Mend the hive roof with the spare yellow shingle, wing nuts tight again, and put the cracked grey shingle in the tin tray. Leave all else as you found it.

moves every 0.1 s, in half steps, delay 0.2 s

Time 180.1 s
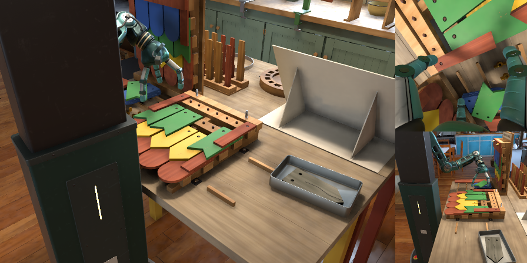C532 R465629535525597494405526518145t500440652i580546649m421545649e412592481

R448500589503470499500
R450504585500470500500
R454512582500470500500
R466524559502478501500
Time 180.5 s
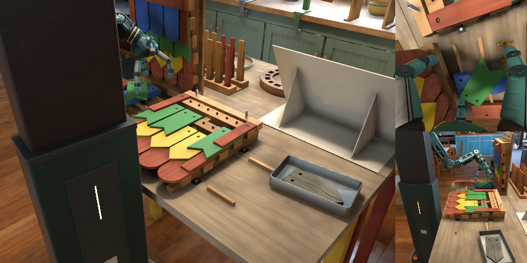C532 R455630554527596499404527497145t500440652i580546649m421545649e409588490

R480532535502488501500
R492522514
hold
hold
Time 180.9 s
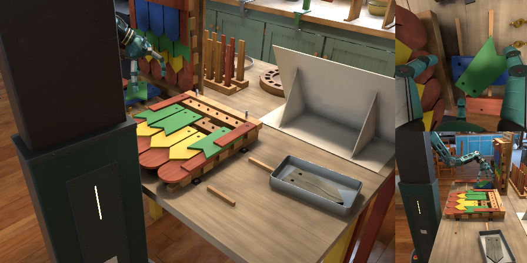C532 R449635563526596502405526487145t500440652i580546649m421545649e408586494

hold
hold
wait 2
R500514500
R501528498
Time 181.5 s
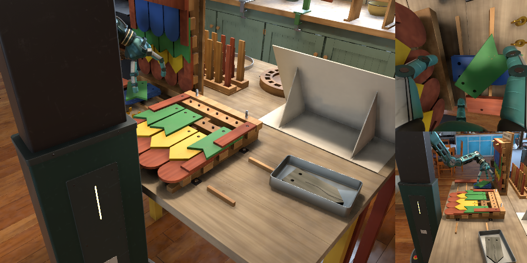C532 R450635563526596503404526487145t500440652i580546649m421545649e408586494

R499532497500502500500
R499530497
R498518499
hold
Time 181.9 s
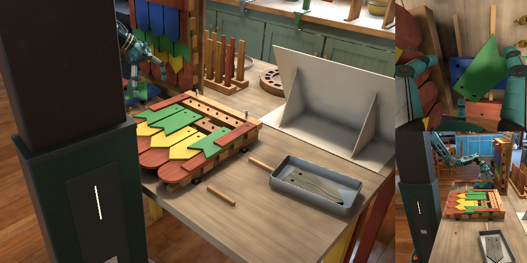C532 R450640563526596502404526487145t500440652i580546649m421545649e408586494

hold
hold
Ri491495503m507496503
hold
Ri492496503
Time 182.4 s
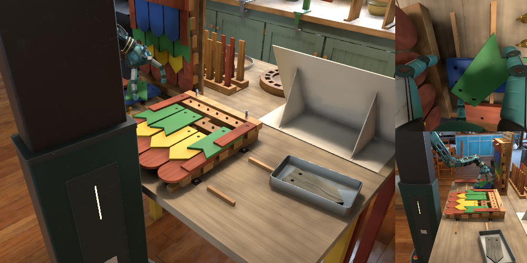C532 R449642563526596503404526488144t500440652i579546649m422545650e408586494

Ri494496503m506497503
Ri491495504m510494504
Ri488493505m513492505
Rt500499500i485492506m516491506
Ri484491506m517490506
Ri483490506m518490506
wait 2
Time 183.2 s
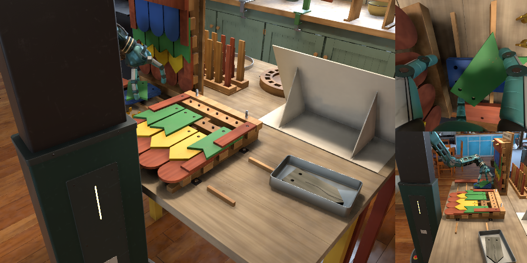C532 R449642563526597502404526488137t500440652i574543652m427542652e408586494

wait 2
R501492498
R501480498
R500468500
R500464500
R499474502
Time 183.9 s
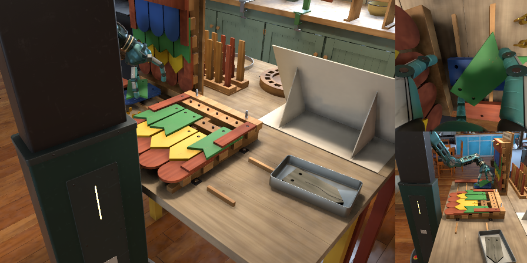C532 R449638562526596502404526488137t500440652i574543652m427542652e408586493

hold
hold
R500500500
R501498498
R503486493500502500500
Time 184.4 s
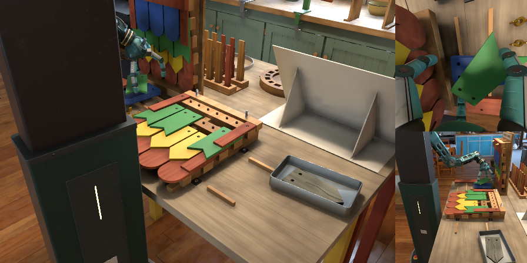C532 R449635563526596503404526487137t500440652i574543652m427542652e408586494

R509476484500506500500
R522474466500510500500
R536480446500516500500
R548490425500522500500
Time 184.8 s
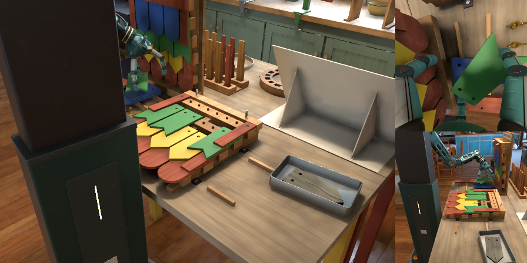C532 R452631559526596502404527491137t500440652i574543652m427542652e408587492

R554496415500524500500
R556500411497526501500
R556500411497526501500
R556500411500526500500
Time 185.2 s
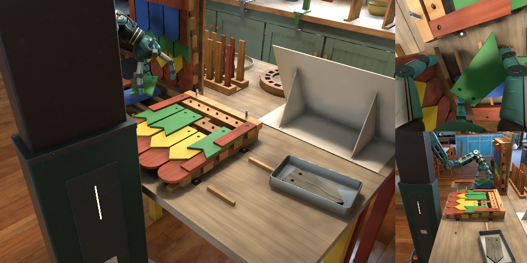C532 R463629542526597497404526508137t500440652i574543652m427542652e412591483

R556500411500526500500
R558498412498526499500
R558498412498526499500
R556500411498526499500
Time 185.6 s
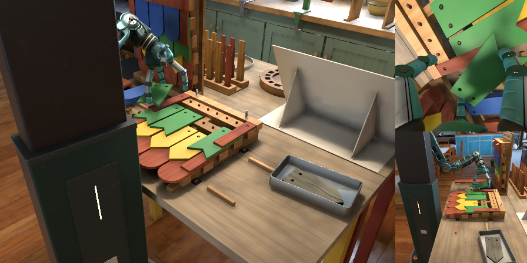C532 R475629523524597493407525526137t500440652i574543652m427542652e415594475

R556500411500526500500
R556500411500526500500
R558500412498526499500
R558500412498526499500
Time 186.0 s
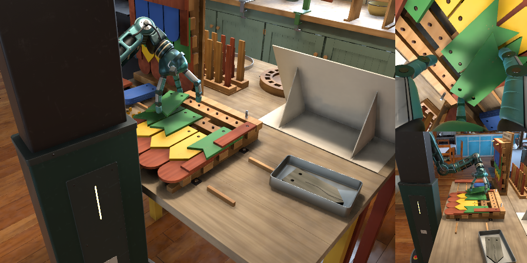C532 R487629504522597488413525543137t500440652i574543652m427542652e418595469

R558500412498526499500
R556502411500526500500
R554506417500524500500
R540514437498518499500
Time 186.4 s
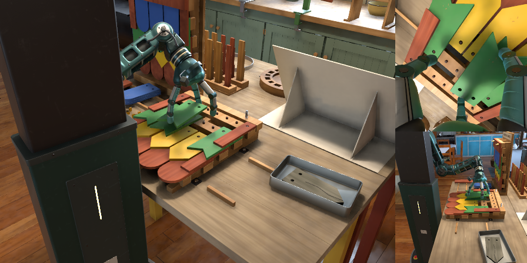C532 R499630485519597484423525559137t500440652i574543652m427542652e423594465

R525522459498512499500
R511516481
R502506495
hold
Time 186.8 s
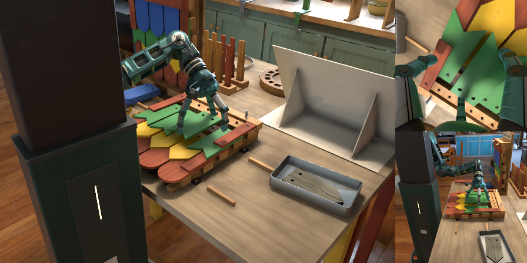C532 R505633475517597482429525566137t500440652i574543652m427542652e427594464

hold
hold
hold
hold
R500506500500502500500
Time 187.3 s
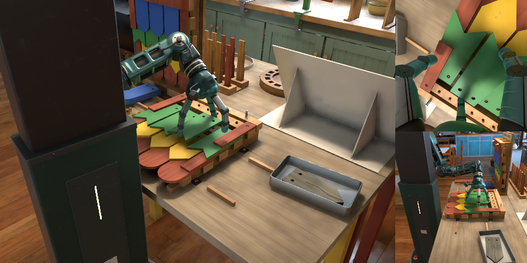C532 R505633475518597482429525566137t500440652i574543652m427542652e426594464

R500512500503504499500
R500514500
R498514499
R498514499
R498512499
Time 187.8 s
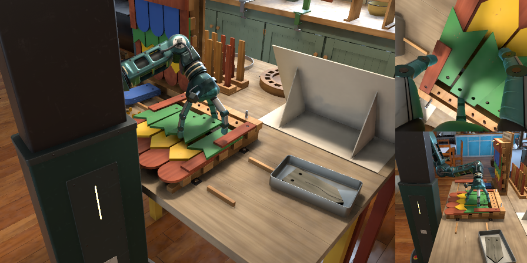C532 R505636475518597483430525567137t500440652i574543652m427542652e426594463

R500508500
R500504500i496498501m502499501
Ri494496501m504498501
Ri493496502m506497502
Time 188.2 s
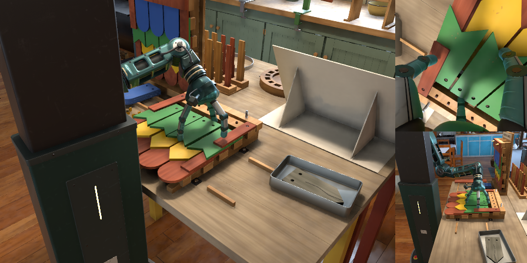C532 R505638475517597482430525567137t500440652i574543652m427542652e426594463

Ri490494503m508495502
Ri487492504m511494503
Ri498499500m500500499
Ri503502498m495503497
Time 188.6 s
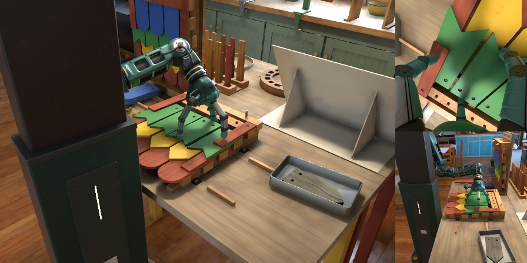C532 R505638474517597482430524567138t500440652i575543651m426543651e426594463

Ri509505495m490506495
Ri512507493m490506495
Ri509505495m495503498
Ri501501500m501499501
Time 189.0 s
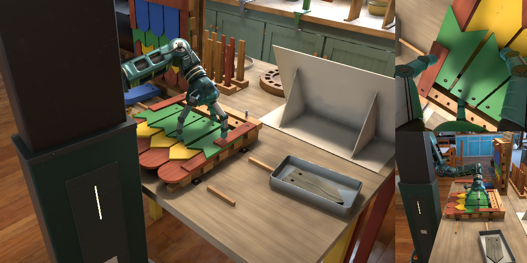C532 R505638474517597483430524567146t500440652i579546648m420546648e426594463

Ri496498503m504498503
Rm506497504
Rt500501500m503498502
Ri498499501m501500500
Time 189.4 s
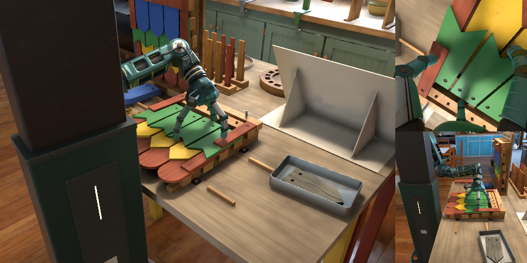C532 R505638474518597483430525567148t500439652i583548646m420546648e426594463

Ri499499501m499501499
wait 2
R500478500
R500458500
R500466500
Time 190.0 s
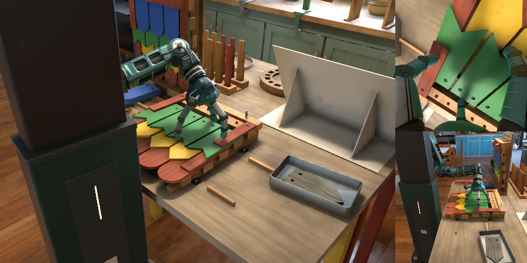C532 R505638474518597483430525567145t500440652i580546648m421545649e426594463

hold
hold
hold
R476490529500496504500t500492501i487493504m511494503
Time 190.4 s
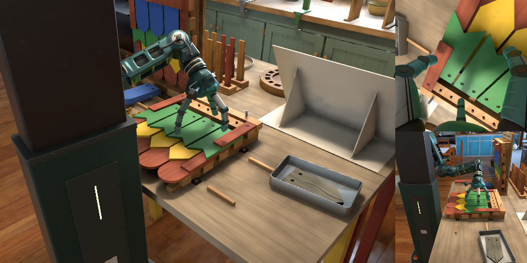C532 R505632474518597483430525567145t500440652i580546648m421545649e427594464

R449480558501492507500t500498501i482490504m516491503
R436484572500488509500i483490504m516491503
R433494575501488512500t500502500i487492501m512493501
R435500576501488512500i489493500m511494500
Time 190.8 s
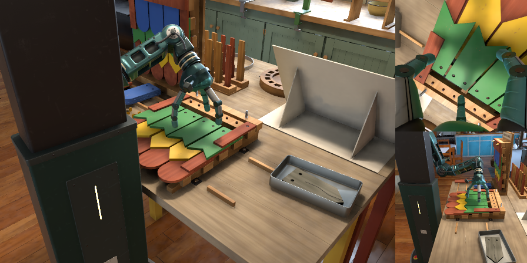C532 R496629484515598484426522564125t500437653i565538652m435538652e424594466

R436500576502490510500t500492500i490494500m510494500
R436500576502490510500t500491500i499499500m501499500
R435500576503488512500t500504501i489493501m511494501
R433500575503488512500t500501500i498499500m502499500
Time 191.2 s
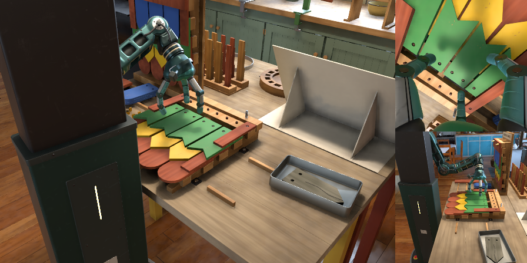C532 R482629501509599486420516558112t500432653i554531652m446531652e421594471

R435500576501490512500t500506500i496498500m504498500
R435500576501490512500t500504499
R435500574501488512500
R435498574504488511500t500504500
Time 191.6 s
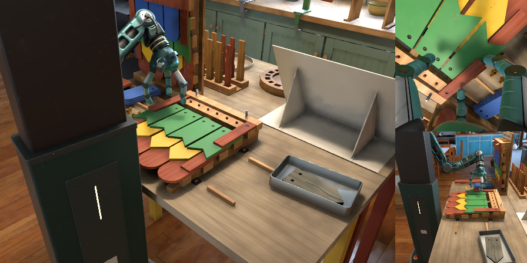C532 R468629517502599487414509551103t500437653i550529653m449529653e419592479

R435498576507490510500t500507500i490494499m511494499
R435500576509488509500t500517499i477487497m523487497
R435500574512488508500t500501500i502501500m499501500
R435500574509488509500t500495500
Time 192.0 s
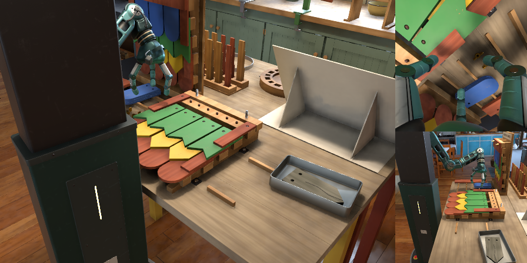C532 R454629533497599490410501544084t500446652i542524652m458524652e416589487

R435502574506488511500
R438514573499490511500t500496500
R443528566493492510500
R462540544491494509500
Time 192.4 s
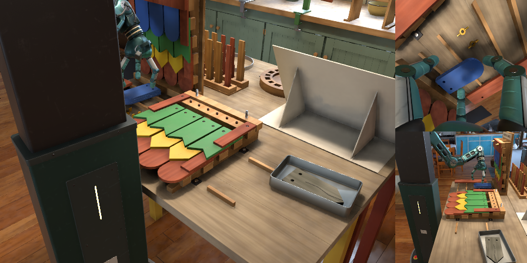C532 R440631549491599493407494536099t500442652i550529653m450529653e413584496

R485542519
R497528503499498502500
hold
hold
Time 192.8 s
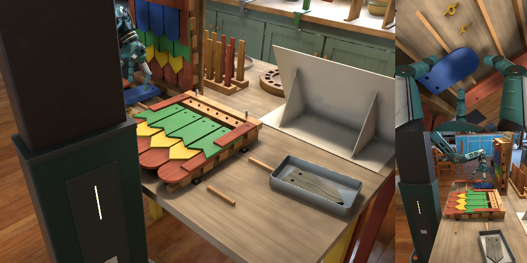C532 R435638554487598488406491533100t500442652i550529653m450529653e412579502

hold
hold
hold
hold
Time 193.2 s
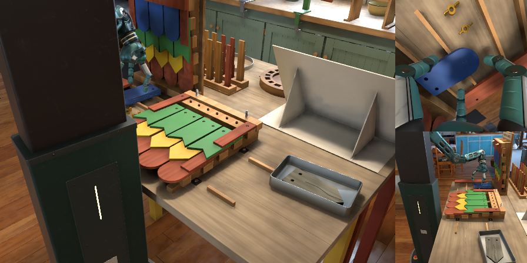C532 R435638554487598489406491533100t500442652i550529653m450529653e412579502

R498514499
R497528497500498500500
R498532499
R500528500
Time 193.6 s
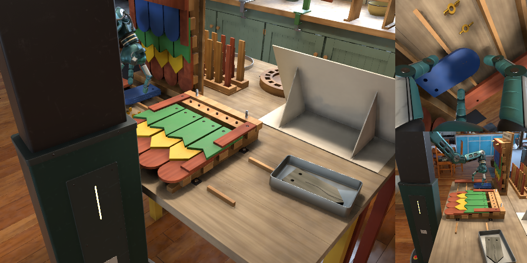C532 R435641554487598488406491532100t500442652i550529653m450529653e412580502

R500516500
hold
hold
hold
